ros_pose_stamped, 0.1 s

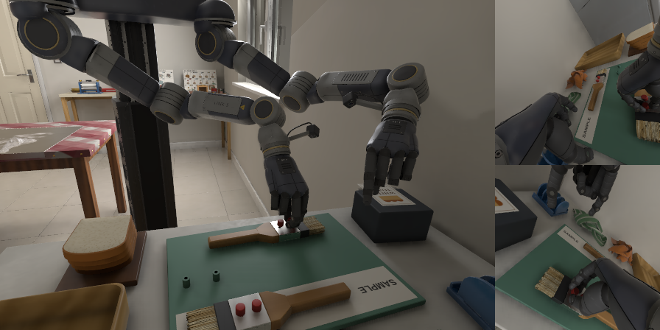R 532 155 43, 0 0 -100, 96 -26 0, 6, tips 15 34 124, 24 55 126, 6 56 125, -10 43 56, -22 42 51. L 656 233 139, 9 -19 -98, -42 89 -21, 51, tips 15 -1 124, 15 -92 126, 6 -43 74, -10 -40 66, -21 -39 60. Base. Camera 910 -197 355, -79 50 -35, 53 85 1
right_pose: {position: {x: 0.5324, y: 0.1549, z: 0.0433}, orientation: {x: -0.795, y: -0.607, z: -0.001, w: 0.001}}
right_gripper: {position: 0.0059}
right_thumb: {thumb_x: 0.0146, thumb_y: 0.0343, thumb_z: 0.1244}
right_index: {index_x: 0.0243, index_y: 0.0547, index_z: 0.1261}
right_middle: {middle_x: 0.0058, middle_y: 0.0558, middle_z: 0.1247}
right_ring: {ring_x: -0.0104, ring_y: 0.0430, ring_z: 0.0559}
right_little: {little_x: -0.0219, little_y: 0.0418, little_z: 0.0511}
left_pose: {position: {x: 0.6556, y: 0.2329, z: 0.1391}, orientation: {x: -0.216, y: 0.971, z: -0.102, w: 0.023}}
left_gripper: {position: 0.0510}
left_thumb: {thumb_x: 0.0148, thumb_y: -0.0015, thumb_z: 0.1243}
left_index: {index_x: 0.0154, index_y: -0.0916, index_z: 0.1257}
left_middle: {middle_x: 0.0061, middle_y: -0.0433, middle_z: 0.0741}
left_ring: {ring_x: -0.0097, ring_y: -0.0398, ring_z: 0.0660}
left_little: {little_x: -0.0211, little_y: -0.0394, little_z: 0.0597}
base: {forward: 0.0000, left: 0.0000, turn_left: 0.000}

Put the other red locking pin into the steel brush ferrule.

right_pose: {position: {x: 0.5313, y: 0.1560, z: 0.0411}, orientation: {x: -0.795, y: -0.607, z: 0.000, w: 0.001}}
right_gripper: {position: 0.0104}
right_thumb: {thumb_x: 0.0147, thumb_y: 0.0319, thumb_z: 0.1243}
right_index: {index_x: 0.0238, index_y: 0.0582, index_z: 0.1260}
right_middle: {middle_x: 0.0058, middle_y: 0.0598, middle_z: 0.1247}
right_ring: {ring_x: -0.0106, ring_y: 0.0433, ring_z: 0.0556}
right_little: {little_x: -0.0215, little_y: 0.0418, little_z: 0.0512}
left_pose: {position: {x: 0.6558, y: 0.2329, z: 0.1391}, orientation: {x: -0.216, y: 0.971, z: -0.102, w: 0.023}}
left_gripper: {position: 0.0509}
left_thumb: {thumb_x: 0.0149, thumb_y: -0.0016, thumb_z: 0.1243}
left_index: {index_x: 0.0149, index_y: -0.0912, index_z: 0.1256}
left_middle: {middle_x: 0.0061, middle_y: -0.0437, middle_z: 0.0735}
left_ring: {ring_x: -0.0097, ring_y: -0.0398, ring_z: 0.0659}
left_little: {little_x: -0.0208, little_y: -0.0394, little_z: 0.0594}
base: {forward: -0.0001, left: 0.0000, turn_left: 0.000}
